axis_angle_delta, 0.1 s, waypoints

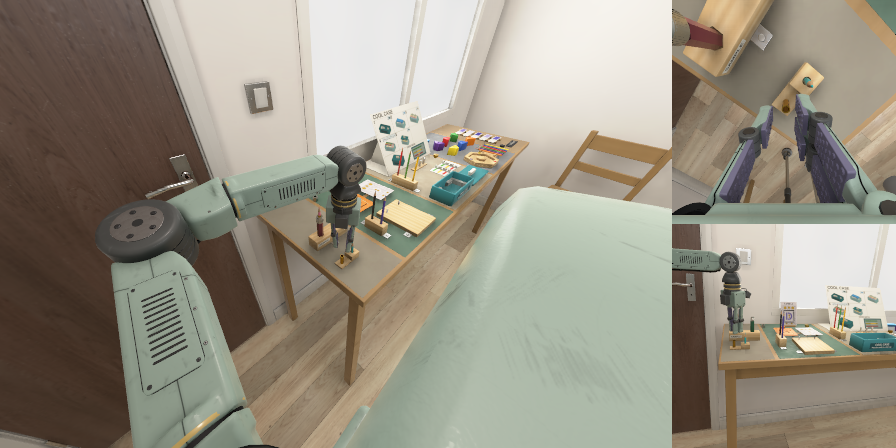R 523 -437 87, 6 -5 -100, -83 -56 -2, 24. Base. Camera 213 -64 552, 52 -58 -63, -75 -67 0

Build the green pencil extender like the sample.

position: -0.5 0.4 -2.7; rotation: 0.69 0.71 -0.14 4.0
base: 0.0 0.0 0.0
